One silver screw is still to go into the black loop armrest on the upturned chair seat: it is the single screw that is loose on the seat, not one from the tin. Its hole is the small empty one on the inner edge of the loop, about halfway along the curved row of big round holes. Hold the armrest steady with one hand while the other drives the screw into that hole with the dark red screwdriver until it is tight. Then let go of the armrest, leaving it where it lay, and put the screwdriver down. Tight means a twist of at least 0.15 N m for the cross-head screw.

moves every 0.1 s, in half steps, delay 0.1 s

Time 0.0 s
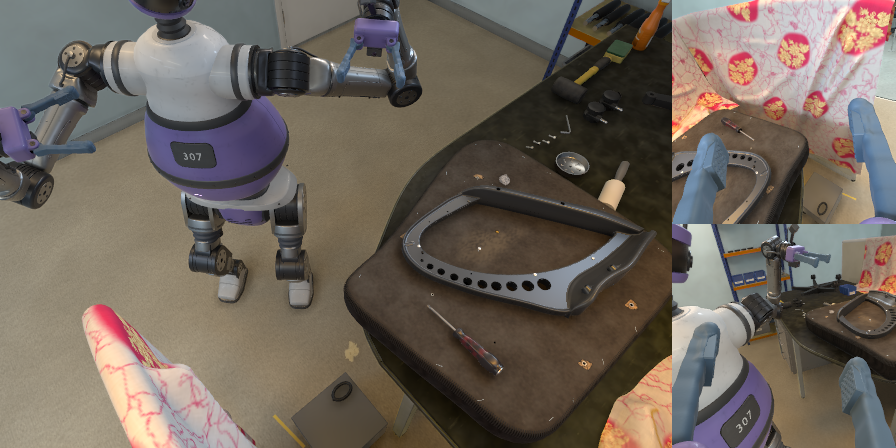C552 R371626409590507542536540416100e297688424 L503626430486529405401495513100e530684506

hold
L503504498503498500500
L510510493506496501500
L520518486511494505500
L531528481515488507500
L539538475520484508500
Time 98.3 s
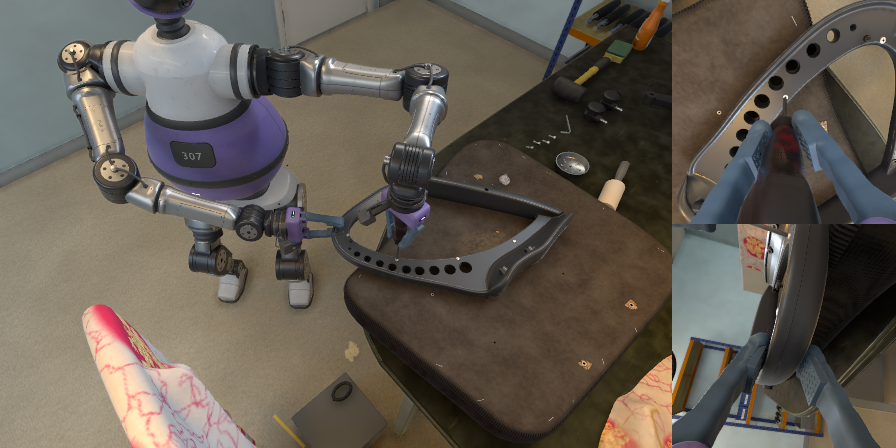C552 R488710404600504494496600501024e359682421 L518685378499600500438499578016e536650453

hold
hold
hold
hold
hold
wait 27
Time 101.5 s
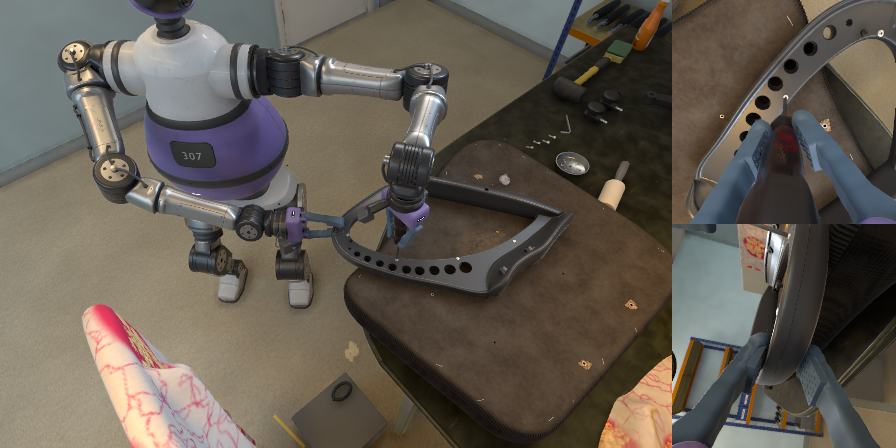C552 R488710404600504494496600501024e359682421 L518685378500600500440500580016e536650453

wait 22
L503516498
L503506498
L504492499
R499502498499498498526 L503480498
L504482495497498500500
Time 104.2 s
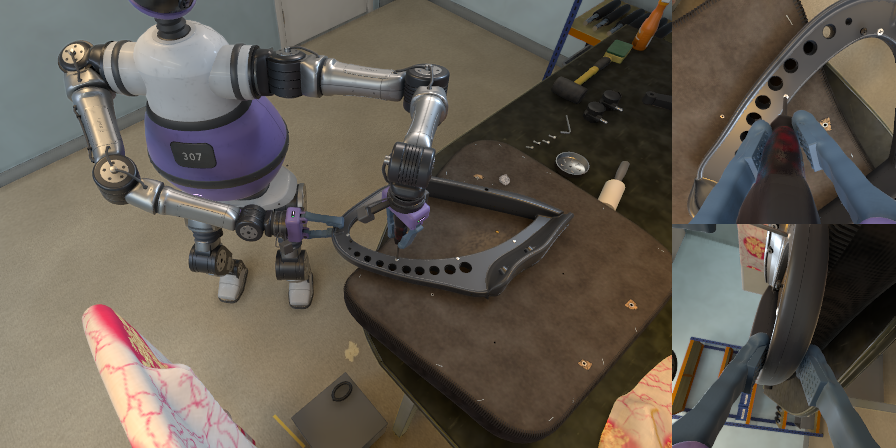C552 R488710404600504494496600501024e358682421 L518685378500600500441500581016e536650453

L504490492497492502500
L508496484492486506500
R498500501 L512496479487482506500
R494498502 L515496477486476508500
R487498499 L516494471483472510500
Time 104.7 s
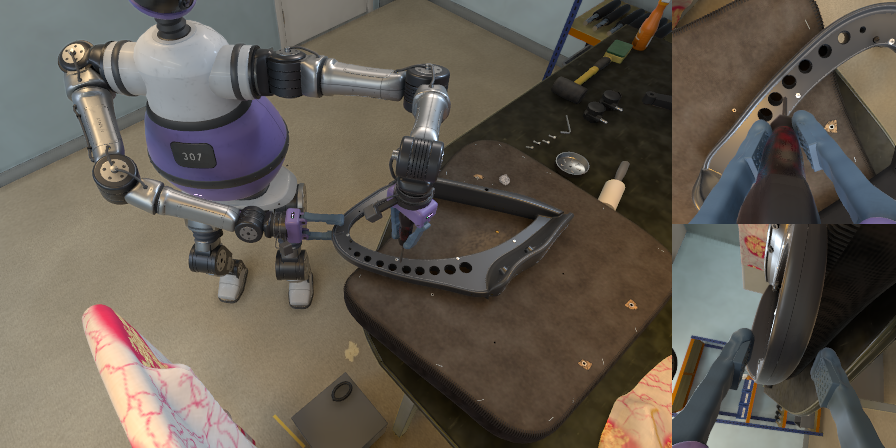C552 R488711404600504495496600501051e358682421 L520682375497600494434502575016e536649454

R476498497 L519494467481472511500
R464498498e457518491 L520494469483472510500
R452492495e443516489 L518494470483472510500
R440484488e437500483 L518494470483472510500
R431476482e429482479 L518494470483472510500
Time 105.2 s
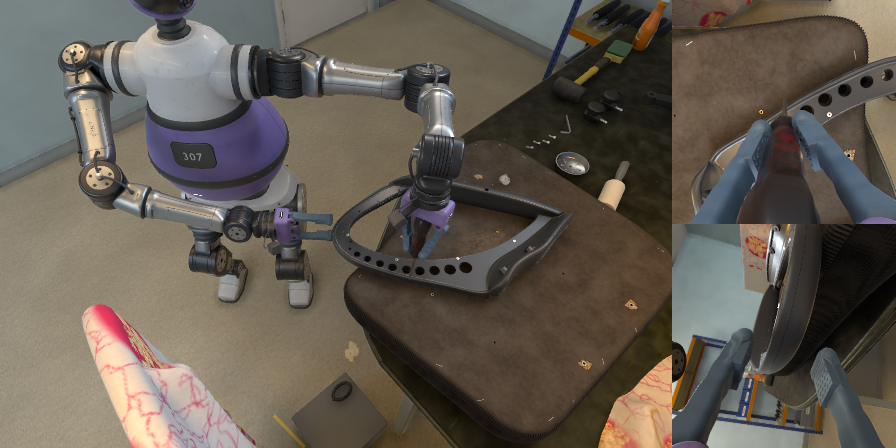C552 R479709403600504495496600501051e348685419 L525680366491597476416505553016e537650456

R428472478e428470478 L518494470483470510500
R431468475500500500500e436460479 L518492470483470510500
R439468477 L520492469483472510500
R456476482 L521496471481472508500
R472486488 L521502471480472507500
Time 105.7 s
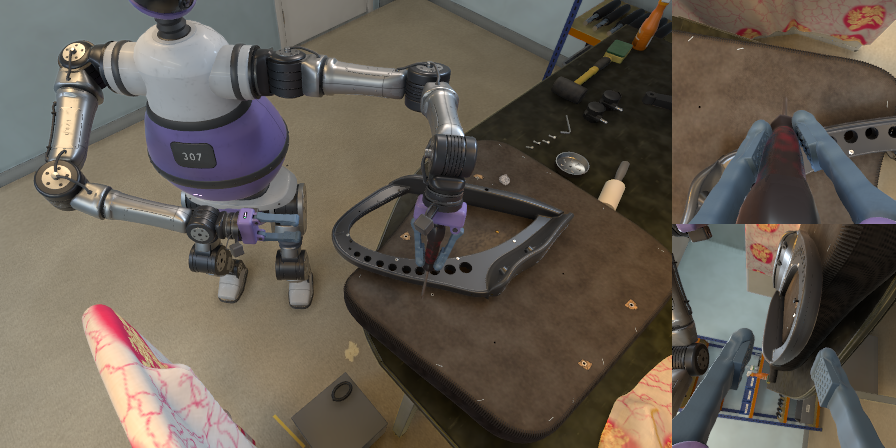C552 R461701397600504495496600501051e330677413 L530678358491590458404503527016e537651458

R487494495 L521508471481472504500
L522512469480472499500
L522518469480472497500
L524522471481470494500
L524524471481470494500
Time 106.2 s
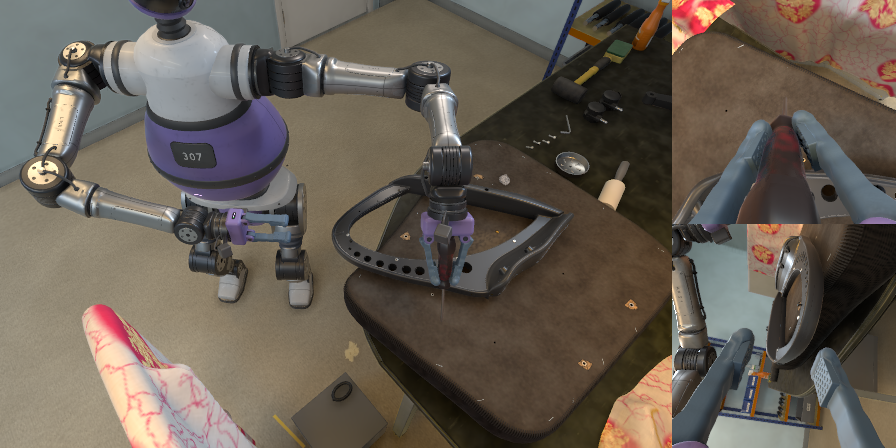C552 R457699396600504495496600501051e326673412 L536681349503581441400503499016e538653460

L524524471479472495500
L521524471479472495500
L521524471481472494500
L522524472481472494500
L524522471479470495500
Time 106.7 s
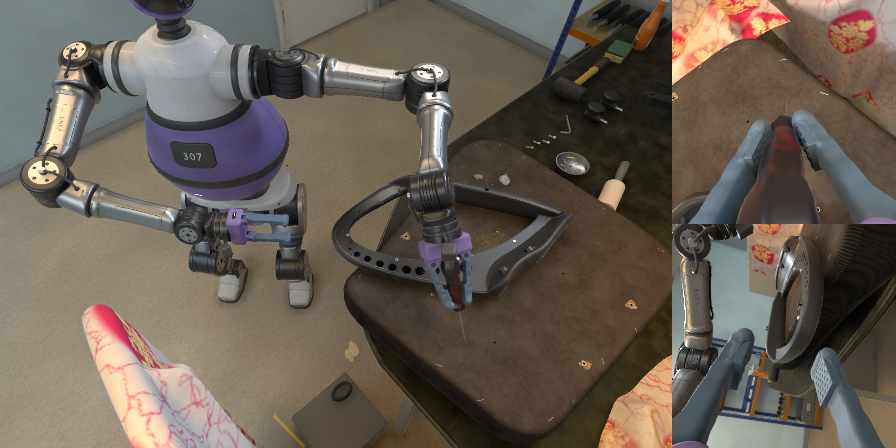C552 R457700396600504495496600501051e326673412 L543688341525568431405506471016e537654458

L524522471479470495500e492500471
L522524472481472494500e490500465
L520524476482474495500e489504464
L519524479484476494500e489508466
L513526484488482496500e489506471
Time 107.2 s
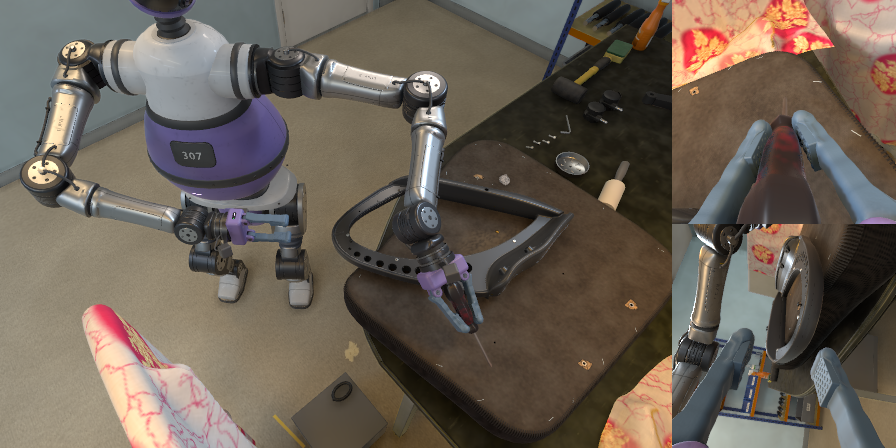C552 R457700396600504495496600501051e327673413 L549695333547553429416502446016e535655450

L507530490492488499500
L503532498
L500534503
L496532505500500500500
L495532506
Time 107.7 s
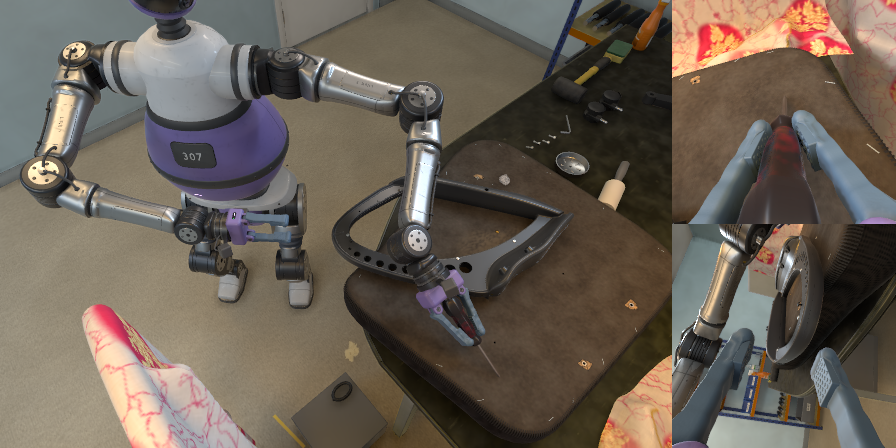C552 R457699396600504495496600501051e326673412 L551703330555547431422500438016e533657445

L496530505
L496530505
L499522506
L500516503
L501512502
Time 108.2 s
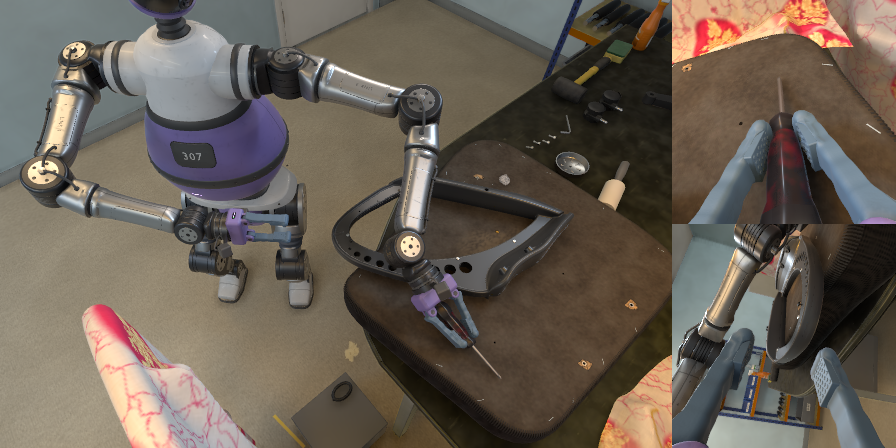C552 R457699396600504495496600501051e326673412 L550709332555545430422500438017e533658445

hold
hold
hold
L501506502
L502502499500500500500
hold
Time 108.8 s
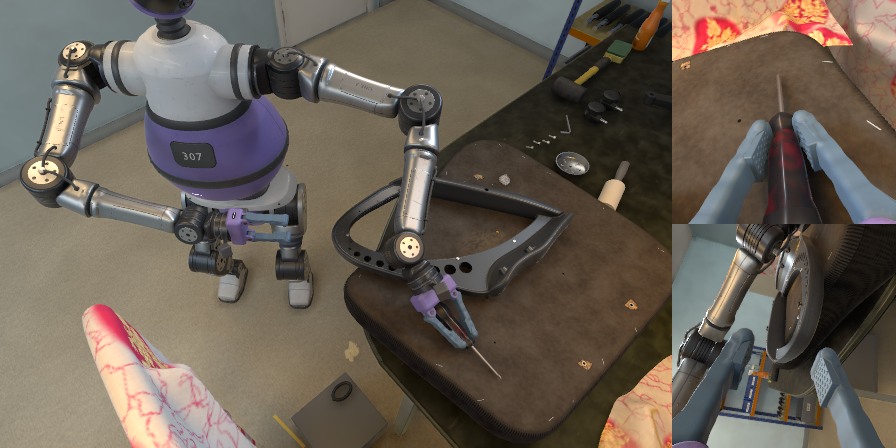C552 R457699396600504495496600501051e326673412 L550709332555545430422500438017e533659445

L500500500
hold
L500500500501500502533
hold
hold
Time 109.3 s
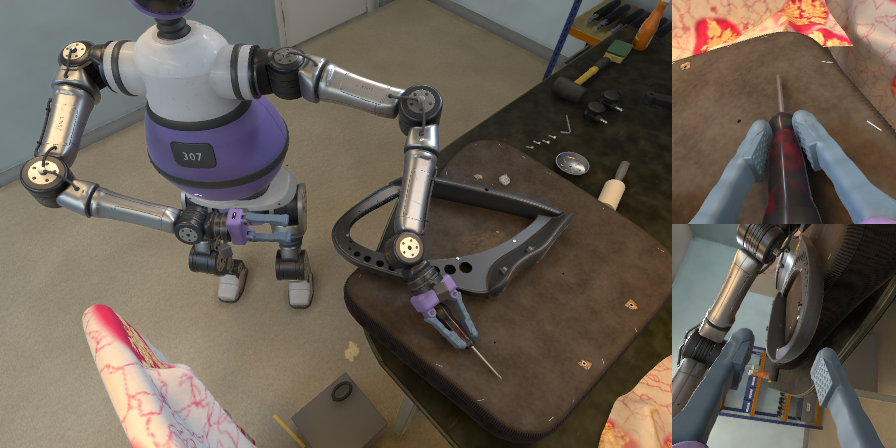C552 R457699396600504495496600501051e326673412 L550709332556545430422500438017e533659445

hold
hold
hold
hold
L500496503503500500500
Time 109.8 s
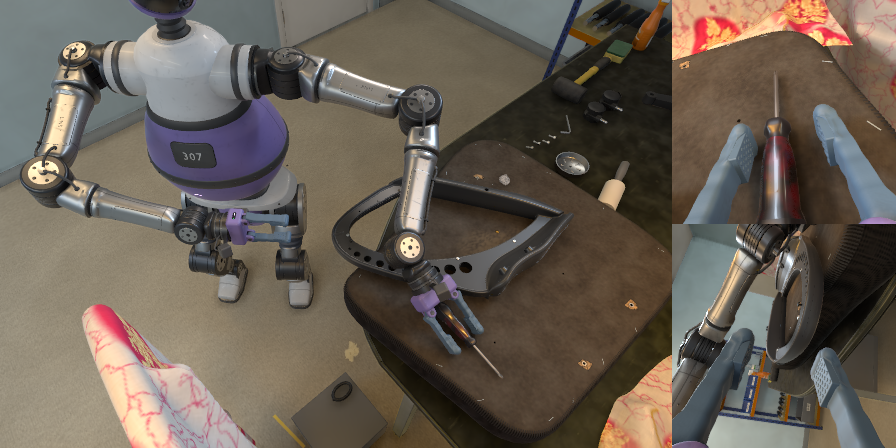C552 R457700396600504495496600501051e326673412 L550709332555545430422500438050e533659445

L497490507
L493476510501498502500
L489462513
L485444520
L481432525500500500510
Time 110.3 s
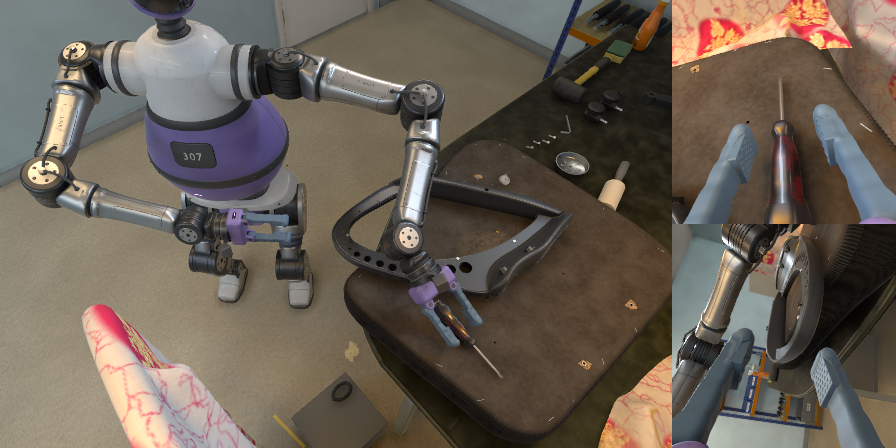C552 R457700396600504495496600501051e326673412 L548703334556547431422500437050e534657448

L482432537501498502500
L489438550501494502500
L497456566502488503500
L506474581503484505500
L513488594503480505500
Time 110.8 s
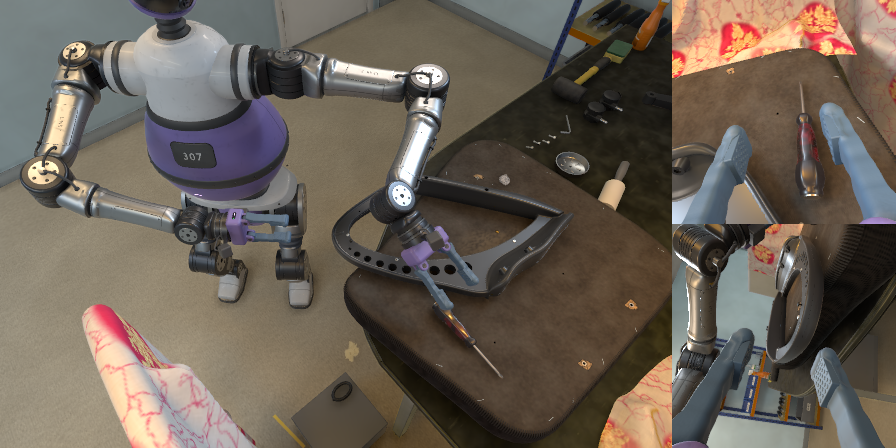C552 R457700396600504495496600501051e327673412 L545687349559549435426499433060e538655459

L518498602503478505500
L519504604503476505500
L521506605505474507500e502506569
L521504605505476507500e499510572
L521504605506476505500e496514571
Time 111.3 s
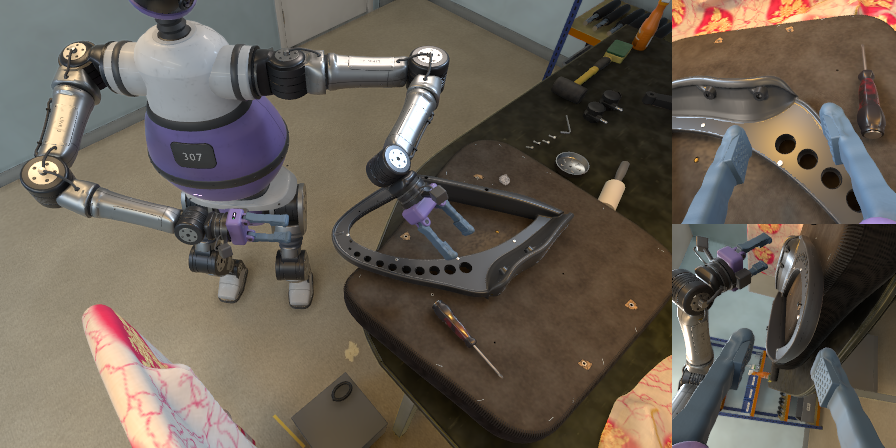C552 R457700396600504495496600501051e326673412 L550686377568554450442498419060e540656478

L522504607506474505500
L521504605505474507500
L519506604505476507500
L521508603503478505500
L518512595502482503500e477508575
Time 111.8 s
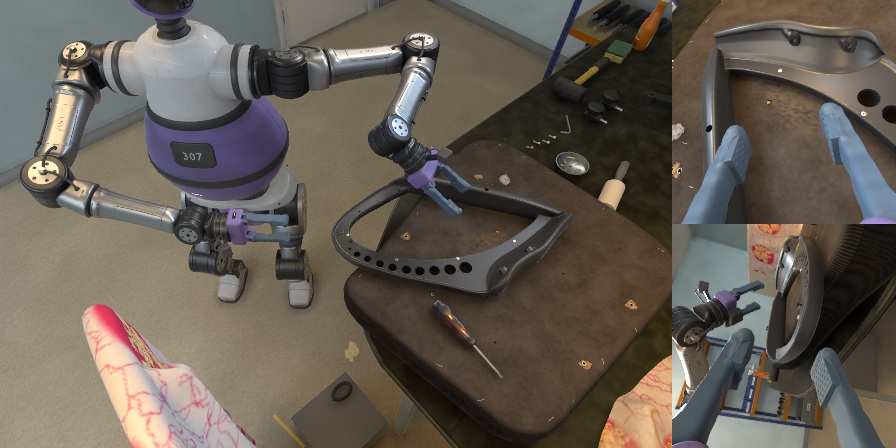C552 R457700396600504495496600501051e327673412 L555687406574560468461499408060e538658498

L514518586502486503500e474510570
L510520566504490502500e477510561
L509522550
L504520534
L502514520
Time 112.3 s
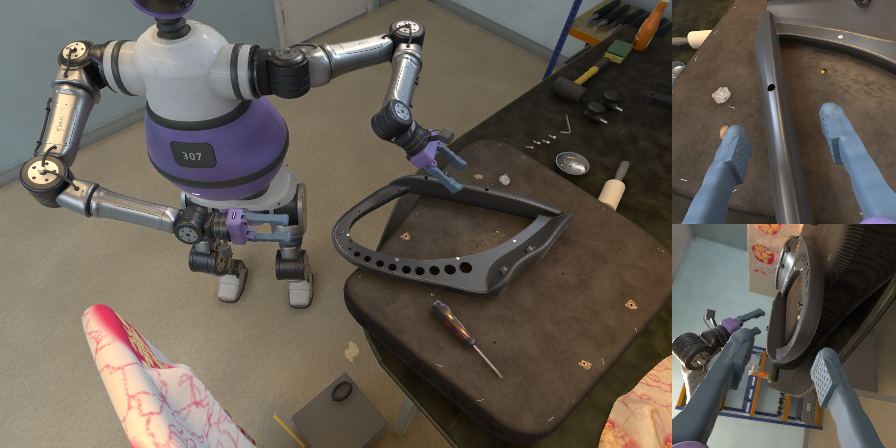C552 R457700396600504495496600501051e326673412 L558692426575561476470500405060e531660517

L501508512
hold
L500500500
hold
hold
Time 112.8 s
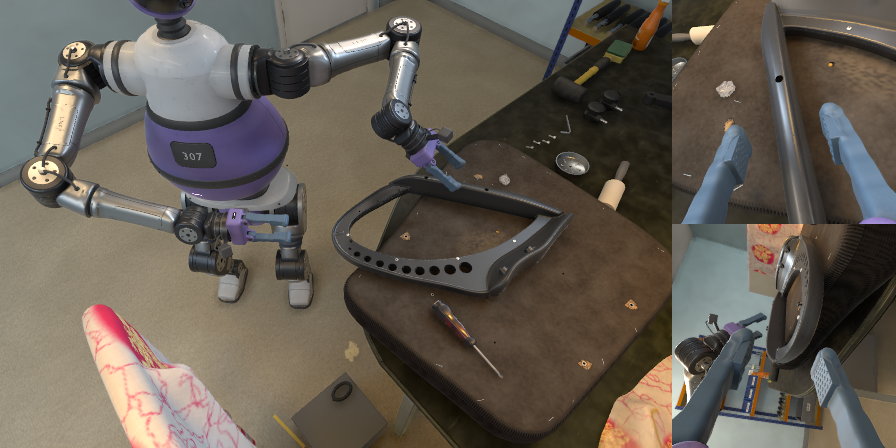C552 R457700396600504495496600501051e327673412 L558693428575561477470500405060e529660520

L502502499
L502508499
L503516500
L504522499
L506528498
L506532498
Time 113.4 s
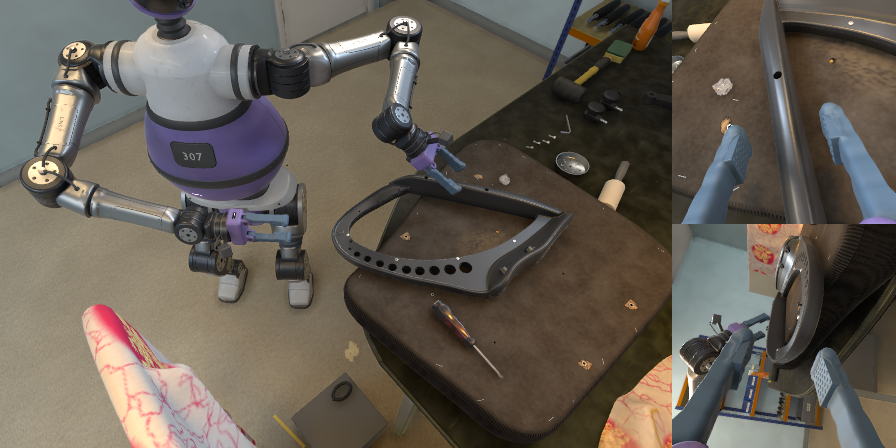C552 R457700396600504495496600501051e326673412 L559697428575561477470501405060e529660520

L506532498
L506528498
L504520499
L502512499
L500506500
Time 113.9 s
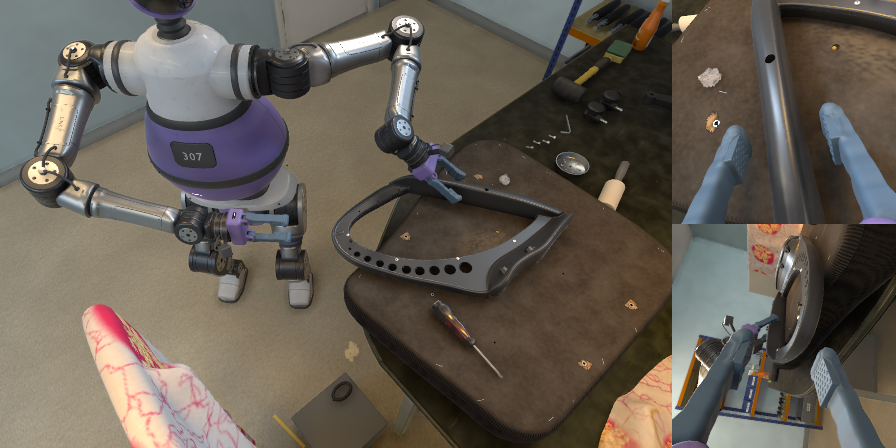C552 R457700396600504495496600501051e326673412 L560704427575561477470500405060e530659519

L500502500
hold
L500500500500500500460
L500500500500500500460
L500500500500500500460
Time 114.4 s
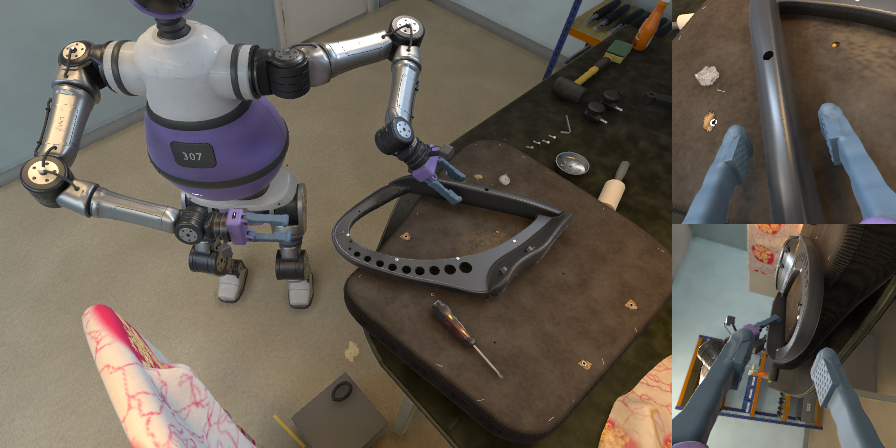C552 R457700396600504495496600501051e326673412 L560705427575561477470500405050e530659518

L500500500500500500462
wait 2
L502500499
L508500497
L517500496e500508500
L525500494
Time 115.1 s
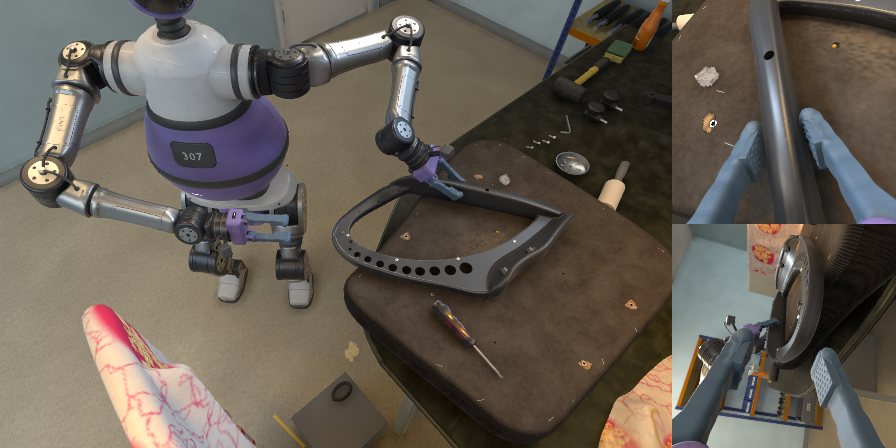C552 R457700396600504495496600501051e326673412 L561705427575561476470500405028e530659518

L536500492
L544500489
L548500488
L550500487
L550500487
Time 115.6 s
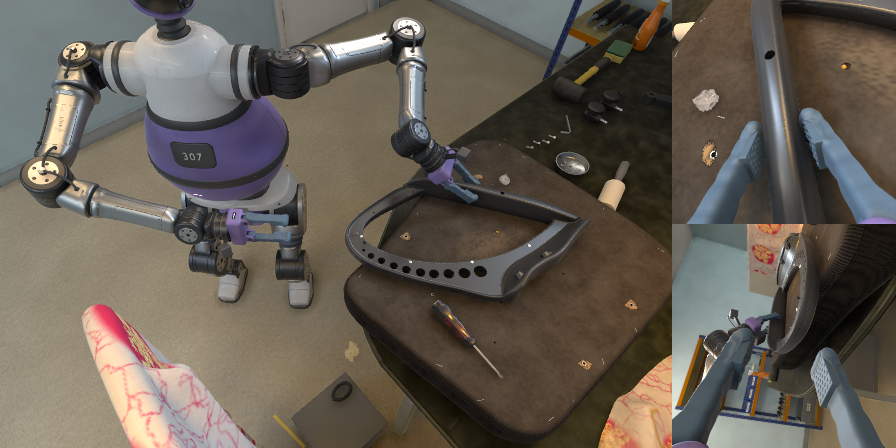C552 R457700396600504495496600501051e326673412 L571705424575562476469501405028e531659517

L548500488
L548500488e507504485
L550500487e507510483
L550500487
L548500488
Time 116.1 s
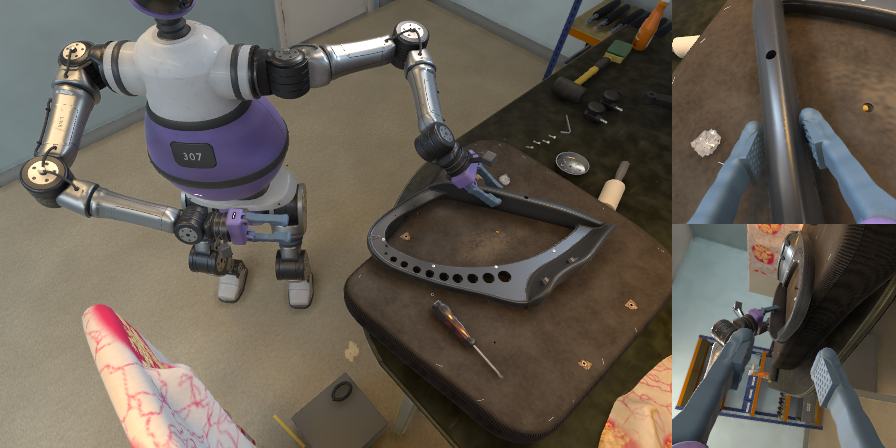C552 R457699396600504495496600501051e326673412 L584705421575562476469501405028e533660513

L548500488
L548500488
L545500488
L541500488
L533500491
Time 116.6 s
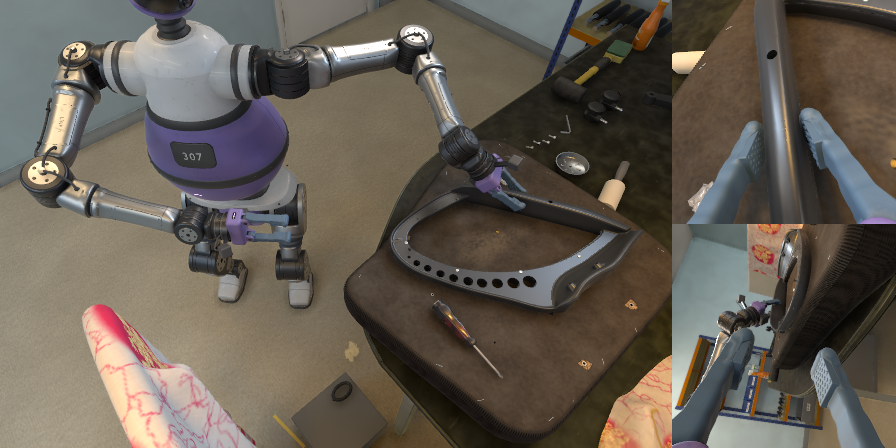C552 R457700396600504495496600501051e326673412 L597705417575562476469501405028e535659507

L523500494
L515500497
hold
hold
hold
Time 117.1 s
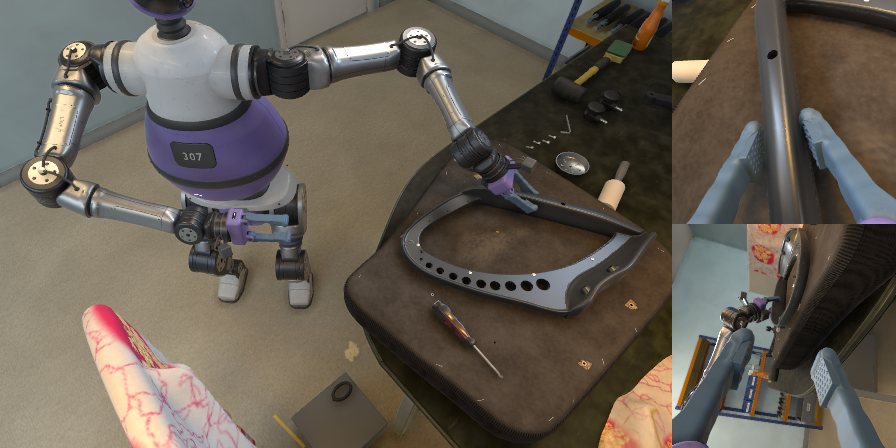C552 R457700396600504495496600501051e326673412 L603705416575562477469501405028e536659504

L500500500498498501540
L500500500498498501540
L500500500498498501540
L500500500498498501534
hold
hold
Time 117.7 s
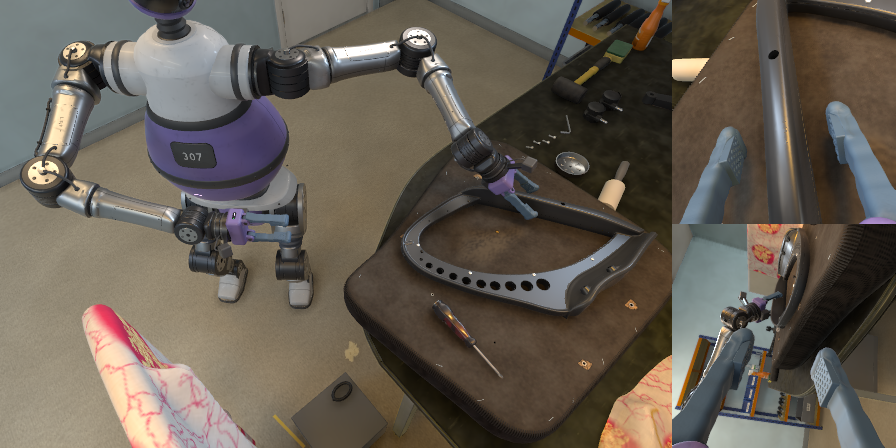C552 R457700396600504495496600501051e326673412 L603705416575562477470500404070e536659504

L497498500
L496490501
L492482503
L486472505e494504516
L480458507e494506516
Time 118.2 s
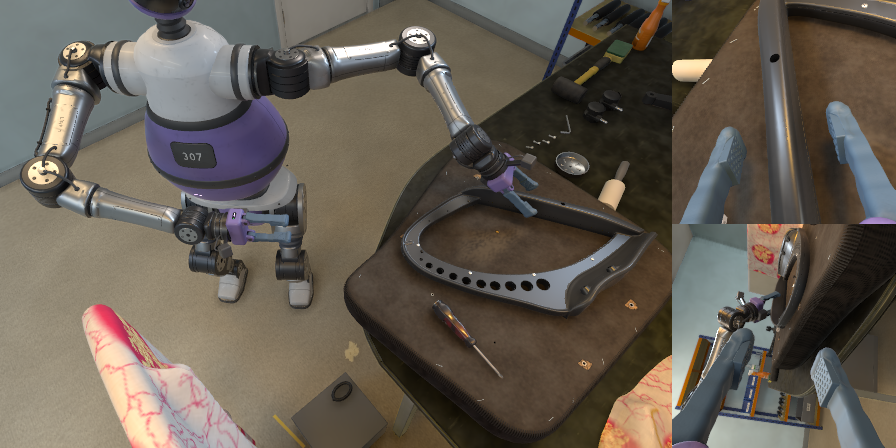C552 R457700396600504495496600501051e326673412 L601702416575562477470500404070e536659505

L474446508
L468436510
L462430512
L460430513
L462434512e495502513
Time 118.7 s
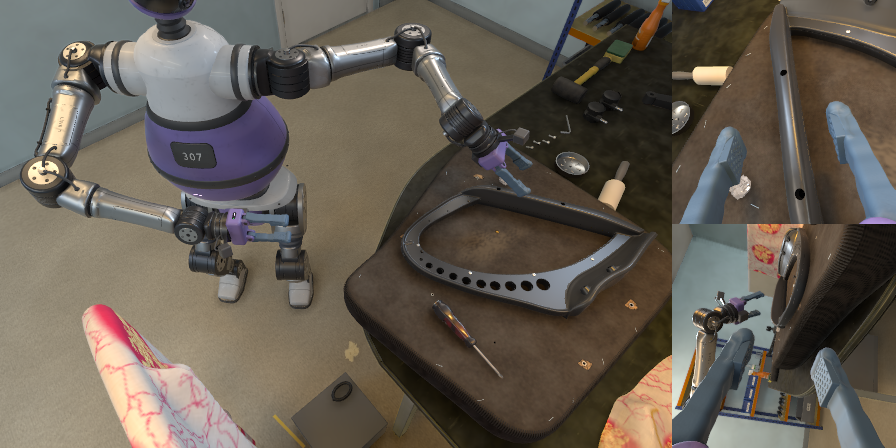C552 R457700396600504495496600501051e326673412 L592685419575562477470500404070e534658510

L468444510e497504507
L477462506
L487478502
L496490501
hold
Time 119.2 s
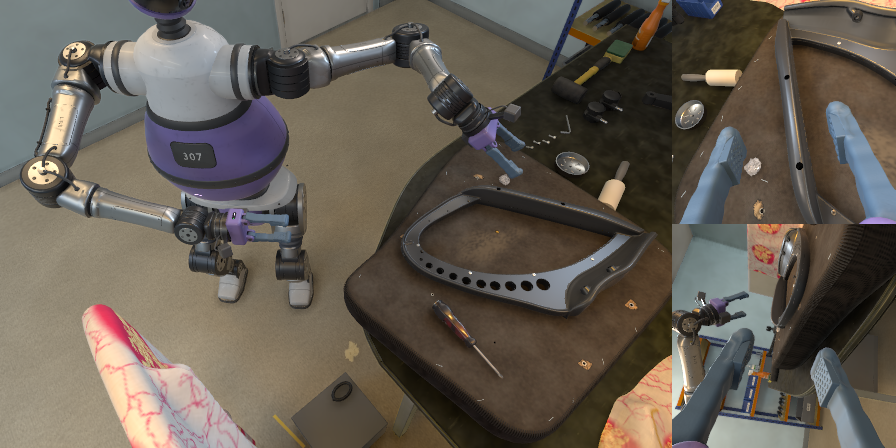C552 R457700396600504495496600501051e326673412 L586674421575562477470500404070e534658511

L500500500
hold
hold
hold
hold
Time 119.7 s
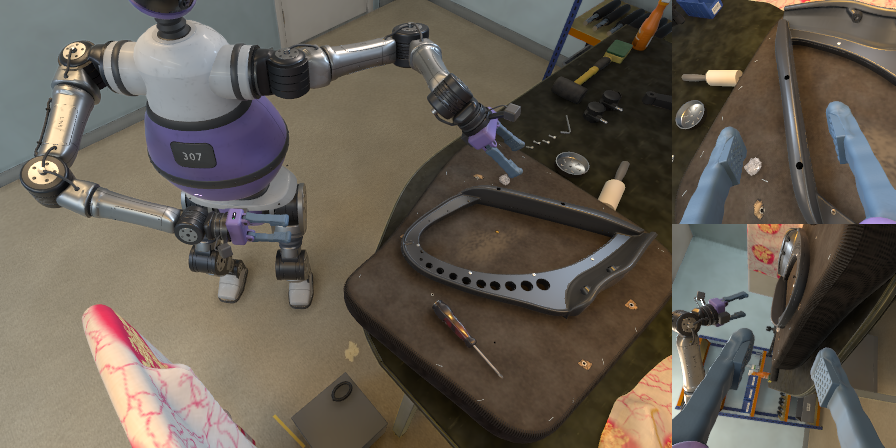C552 R457700396600504495496600501051e326673412 L586674421575562477471500404070e534658511

hold
hold
hold
hold
hold
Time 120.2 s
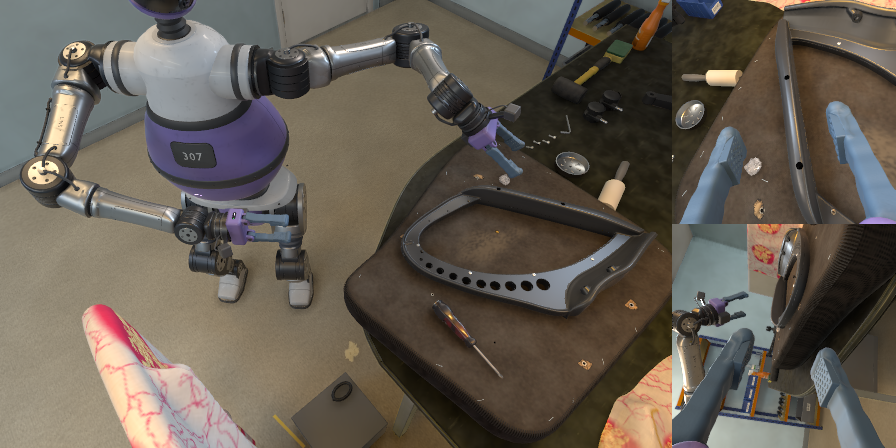C552 R457700396600504495496600501051e326673412 L586674421575562477471500404070e534658511

done
